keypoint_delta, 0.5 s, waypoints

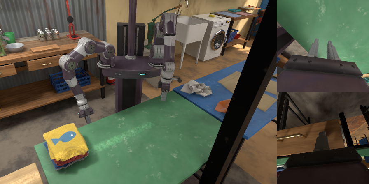R -283 984 1041, 37 77 -52, 81 1 58, 0. L 207 736 1080, -3 100 0, -4 0 -100, 30. Base. Camera 1709, 3 55 84, 100 -6 0

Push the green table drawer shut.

R508500489497500497504500503 L500500500
